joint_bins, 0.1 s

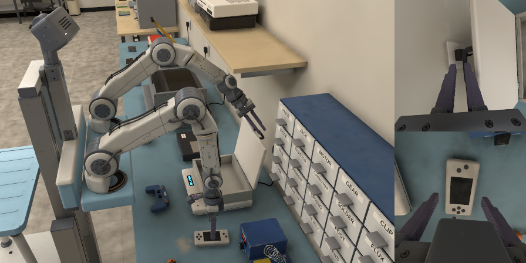R joints 7 54 120 1 7 1, 631 -224 69, 0 0 -100, -16 -99 0, 80. L joints -6 44 84 49 22 48, 913 52 298, 53 -34 -77, -82 0 -57, 14. Torso joints 931. Camera 396 -1164 1104, 17 83 -53, 98 -21 -2

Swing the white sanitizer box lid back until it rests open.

128 128 128 128 128 128 255 128 128 128 128 128 128 45 128
